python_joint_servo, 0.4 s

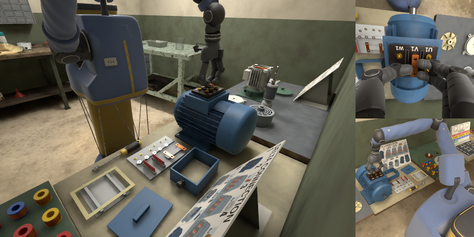R joints 127 6 -109 98 -63 35 89, 678 179 274, -2 10 -99, -12 99 10, 9, tips 0 -16 159, 15 15 161, -15 15 161. Torso joints 507. Camera 1155 -418 534, -65 57 -51, 65 76 2
arm.servo_j([2.225, 0.113, -1.904, 1.718, -1.100, 0.614, 1.553])
arm.gripper.move(0.009)
arm.move_thumb(0.000, -0.016, 0.159)
arm.move_index(0.015, 0.015, 0.161)
arm.move_middle(-0.015, 0.015, 0.161)
torso.move(0.507)

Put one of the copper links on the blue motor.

arm.servo_j([2.220, 0.113, -1.904, 1.720, -1.098, 0.608, 1.554])
arm.gripper.move(0.000)
arm.move_thumb(0.000, -0.011, 0.155)
arm.move_index(0.015, 0.010, 0.159)
arm.move_middle(-0.015, 0.010, 0.158)
